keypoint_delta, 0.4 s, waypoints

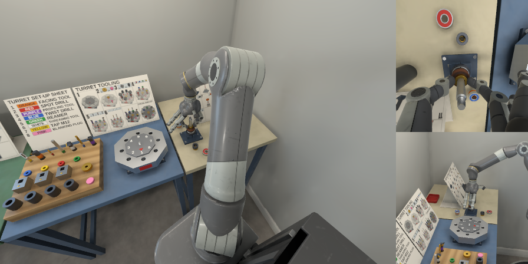R -45 629 657, -3 100 -1, -95 -3 -30, 26, tips 0 -28 176, 30 120 161, 0 21 179, -30 120 161. Base. Head -37 46. Camera 1584, 0 72 69, 100 0 0

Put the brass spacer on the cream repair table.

R501495501486500495515501504t500508498i500488509m500484494r500488509 B500500500
